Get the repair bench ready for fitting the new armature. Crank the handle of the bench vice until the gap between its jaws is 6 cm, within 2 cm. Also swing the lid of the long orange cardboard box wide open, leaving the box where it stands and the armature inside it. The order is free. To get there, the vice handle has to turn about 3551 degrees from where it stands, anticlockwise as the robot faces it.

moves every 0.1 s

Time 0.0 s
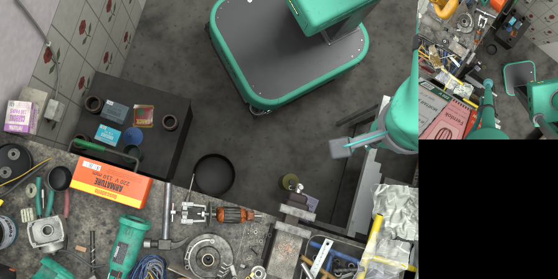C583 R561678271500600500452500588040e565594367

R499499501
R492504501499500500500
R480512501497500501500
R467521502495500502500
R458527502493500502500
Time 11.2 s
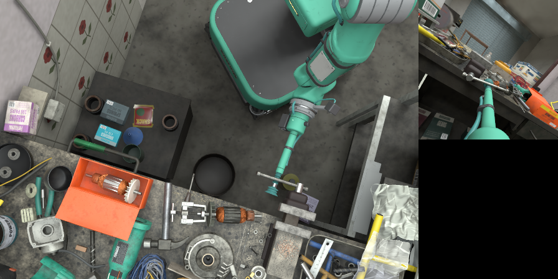C583 R538744250464501407434429525040e566651329

R514446497
R533458491
R545473488
R551494486
R550514486e538517490
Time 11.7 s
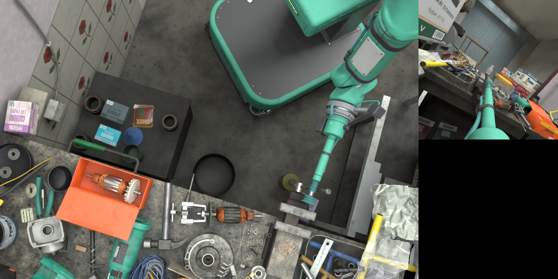C583 R559731244464500407434429525040e579636337

R538534490
R523547495
R503552501
R485550506
R466539512
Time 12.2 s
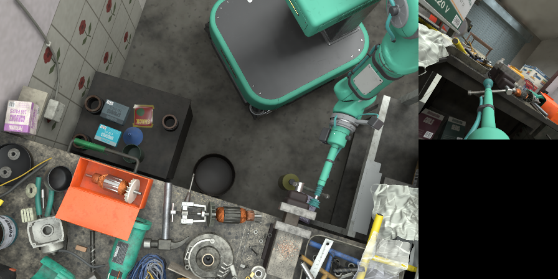C583 R563756243464500407434429526040e588659328

R453525516
R448503517
R449484516
R460464513
R474451508
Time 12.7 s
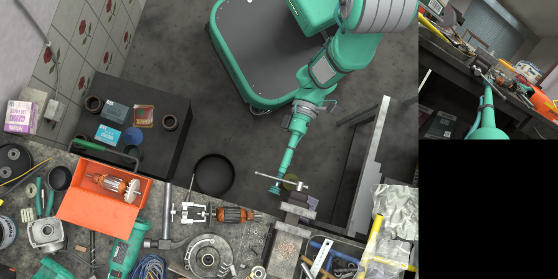C583 R540750250464501407434429525040e568656328

R495445502
R514447496
R534457491
R546472488
R551494486e539500499
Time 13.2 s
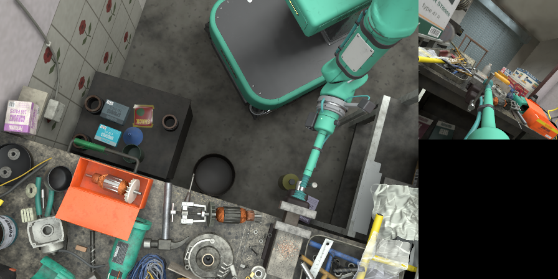C583 R551730247464500407434429525040e576635337

R549515486e538517489
R538534490
R523546495
R502552501
R484550506500499500500
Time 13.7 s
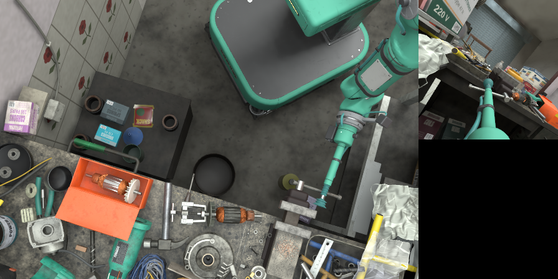C583 R566751243463500407434429526040e590653330

R466539512
R454525515
R448503516
R449484516
R460464513
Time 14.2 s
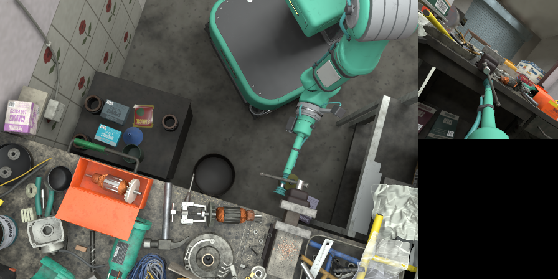C583 R543756250464500407434429525040e572661326

R475451509
R495444502
R514447496
R533458491
R546473488
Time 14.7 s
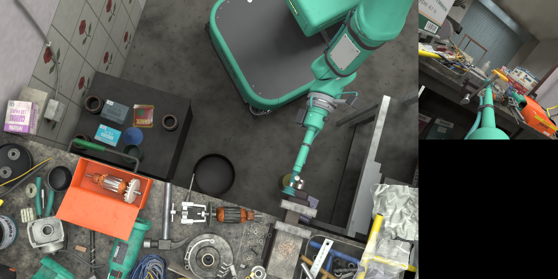C583 R548731249464500407434429525040e572637336

R551494486e539499499
R549514487e539517489
R538534490
R524546494
R502552501
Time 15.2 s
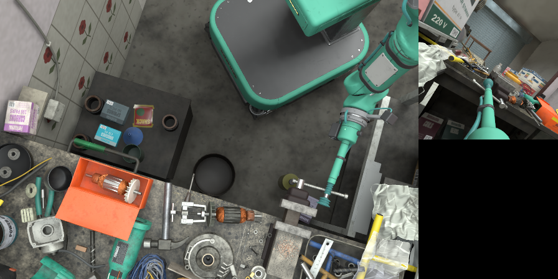C583 R568745243464500407434429526040e590648331

R484550507
R466540512
R454525515
R448503516
R449484516
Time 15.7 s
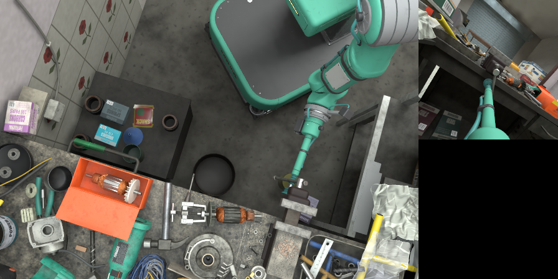C583 R548758250464500407434429525040e577663325

R460464513
R474451509
R495444502
R514447496
R533458491
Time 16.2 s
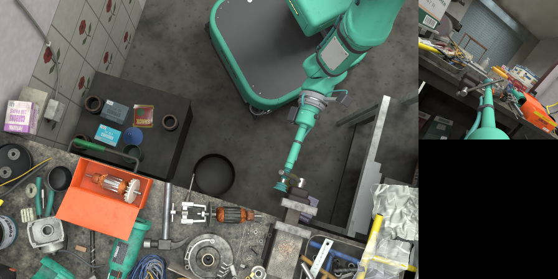C583 R544734251464500407434429525040e569640334

R546473488
R551494486
R549514486e539517491
R538534490e533532482
R524546495
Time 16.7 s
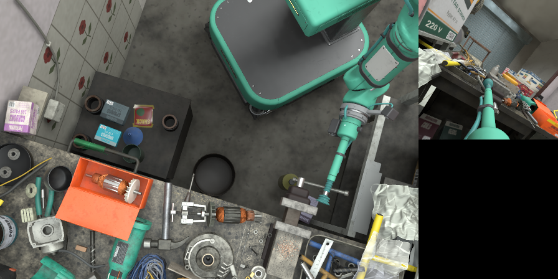C583 R567740244464500407434429525040e588642333

R503552501
R484549506
R465540512
R453525515
R448503516
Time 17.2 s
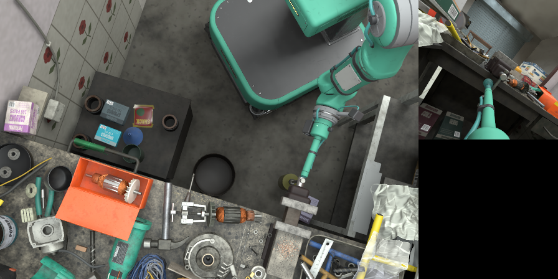C583 R553760249464500407434429525040e582664325

R449483516
R460464514
R474451509
R495445502
R514447496
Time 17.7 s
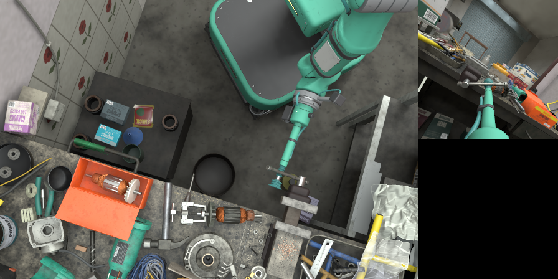C583 R541739253464500407434429525040e567645331

R533458491
R545473488
R551494486e541498501
R548510487e538512492
R529512493
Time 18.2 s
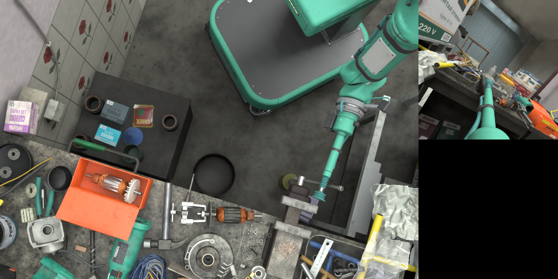C583 R564733247464500407434429525040e585637335

R509504498
hold
R499499501
R501503501
R508521499
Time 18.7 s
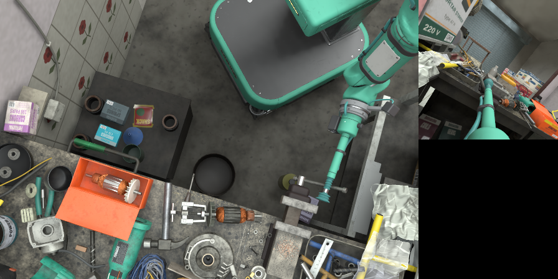C583 R566735246464500407434429525040e588639334

R513542497
R503552500
R485550506
R466538512
R454524515
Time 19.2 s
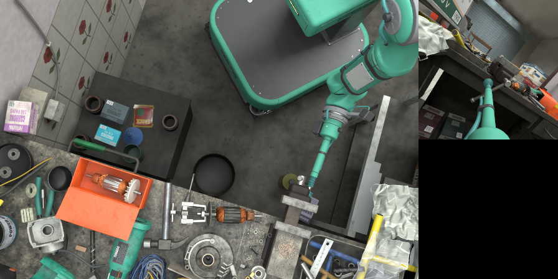C583 R559759248464500407434429526040e587662326

R448503516
R450484516
R460464513
R474451508
R495445502
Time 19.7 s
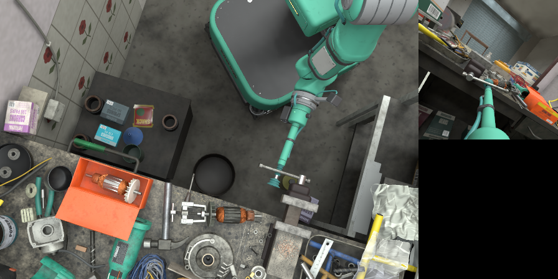C583 R539745254464501407434429525040e567651329

R515446496
R534457491
R545472488
R551495486e541499500
R549514487e540517491
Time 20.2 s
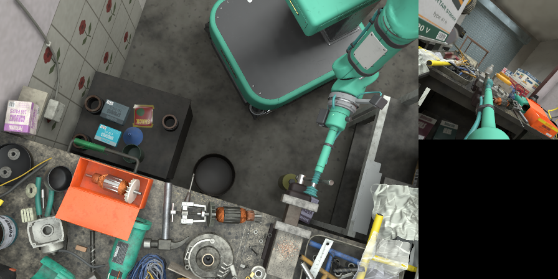C583 R560731249464500407434429525040e581635336

R538534490
R524546494
R503552501
R484550506
R465539512
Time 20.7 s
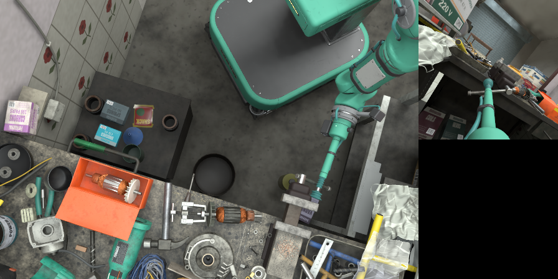C583 R564756248464500407434429526040e591658328

R453524515
R448503516
R450484516
R460465513
R474451509
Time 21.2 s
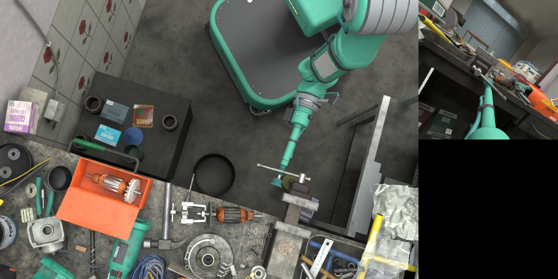C583 R541750255464501407434429525040e570656327

R495445502
R515446496
R533458491
R545473488
R551494486
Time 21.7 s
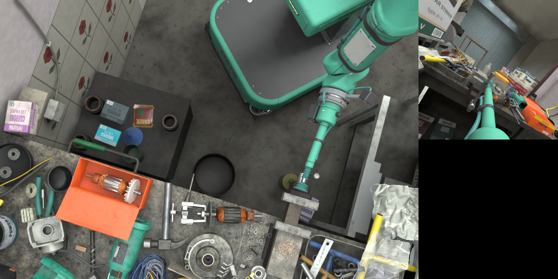C583 R555730251464500407434429525040e577634337

R549514487e540517491
R538534490e534532481
R524546494
R503552501
R484549507
